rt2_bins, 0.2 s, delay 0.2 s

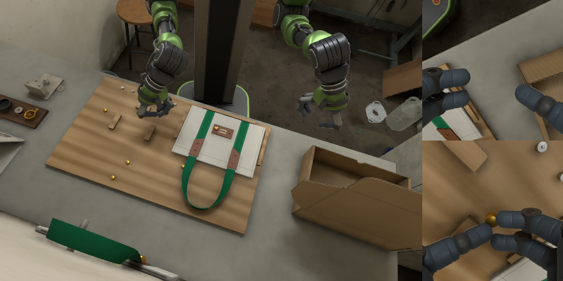R 444 -203 57, 0 0 -100, -57 82 0, 0, tips 0 -9 129, 12 12 131, -12 5 129. L 468 294 141, 0 0 -100, 70 71 0, 41, tips 0 30 130, 12 -28 131, -12 -28 131. Base. Camera 913 -41 800, -46 3 -89, -6 100 7

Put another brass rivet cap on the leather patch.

0 133 162 127 128 128 128 255 128 128 128 128 128 128 128 128 128 128 128 128 128 128 128 172 128 128 128 128 128 128 128 128 128 128 128 128
